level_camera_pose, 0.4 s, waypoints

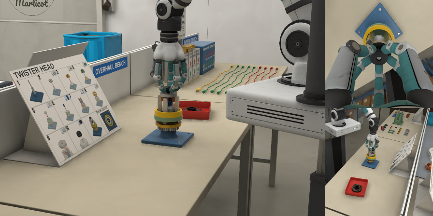R 23 311 1545, 0 100 0, 89 0 -45, 29, tips 0 -22 146, 21 -7 146, 14 18 146, -13 18 145, -21 -7 146. Camera 490, 0 24 97, 100 -1 0
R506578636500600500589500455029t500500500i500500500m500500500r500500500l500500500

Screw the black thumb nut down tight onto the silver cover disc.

R506577636500600500590500456030t500499499i500500499m501500500r500501500
